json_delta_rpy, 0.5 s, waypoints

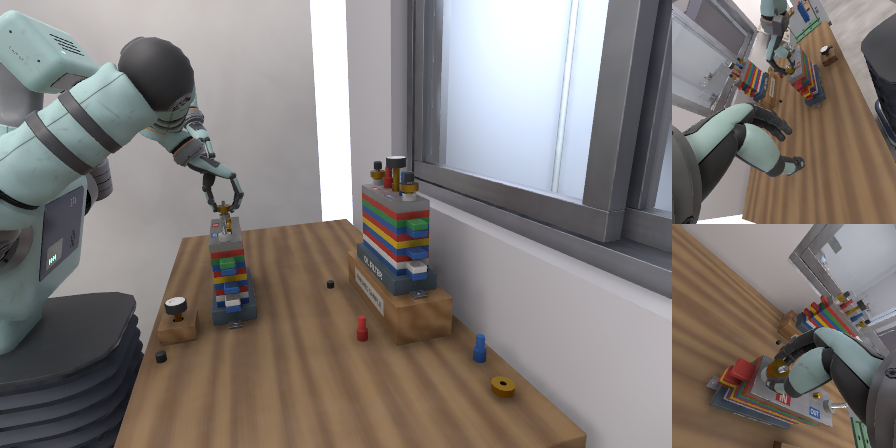R 421 70 983, 0 1 -100, 97 -24 -1, 22, tips 12 22 104, 20 56 105, 5 57 105. L 371 340 1041, 0 0 -100, -50 87 0, 34, tips 13 -16 104, 20 -62 105, 5 -63 105. Base. Camera 450 -800 1180, 23 93 -28, 97 -25 -5

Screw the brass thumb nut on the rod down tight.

{"right": {"position": {"x": 0.2, "y": -0.7, "z": 0.3}, "rotation": {"roll": 0.2, "pitch": -0.2, "yaw": -63.9}, "grip": 0.09, "thumb": {"thumb_x": 1.5, "thumb_y": 17.6, "thumb_z": -5.1}, "index": {"index_x": -1.3, "index_y": -8.3, "index_z": -2.2}, "middle": {"middle_x": -0.2, "middle_y": -9.8, "middle_z": -3.4}}, "left": {"position": {"x": 0.0, "y": -0.3, "z": 0.2}, "thumb": {"thumb_x": 0.2, "thumb_y": -0.1, "thumb_z": 0.0}, "index": {"index_x": 0.0, "index_y": -0.1, "index_z": 0.0}, "middle": {"middle_x": 0.0, "middle_y": -0.1, "middle_z": 0.0}}, "base": {"forward": -0.2, "left": 0.0, "turn_left": 0.0}}
